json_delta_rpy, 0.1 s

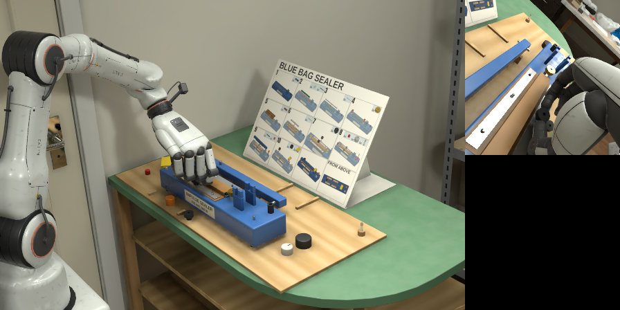R 549 99 80, 1 -2 -100, 14 -99 2, 12, tips 24 42 154, 25 89 156, 9 63 99, -14 58 89, -31 58 80. Base. Camera -321 -1293 960, 52 73 -44, 80 -60 -5

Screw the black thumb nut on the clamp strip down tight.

{"arm": {"thumb": {"thumb_x": -6.8, "thumb_y": 2.5, "thumb_z": -0.3}, "index": {"index_x": 5.3, "index_y": -2.3, "index_z": -0.4}}}
